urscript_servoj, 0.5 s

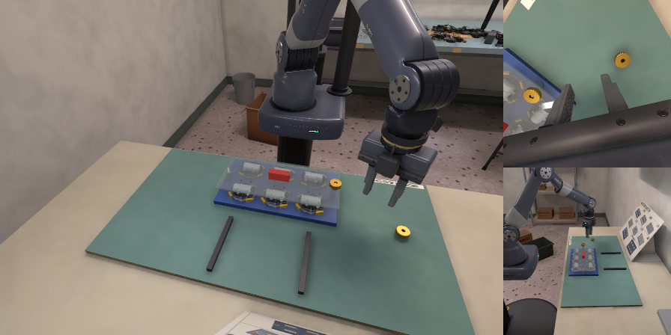R joints -28 44 77 0 59 55, 504 242 89, 0 0 -100, 45 89 0, 40. Torso joints 473. Base. Camera 938 105 476, -74 -22 -63, -27 96 -3
servoj([-0.4971, 0.7677, 1.3414, 0.0037, 1.0303, 0.9661])
rq_move(161)
set_torso([0.473])
set_base([0.000, 0.000, 0.0000])

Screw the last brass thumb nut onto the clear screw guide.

servoj([-0.5643, 0.9480, 1.1336, 0.0046, 1.0547, 0.5588])
set_base([0.000, 0.000, -0.0001])
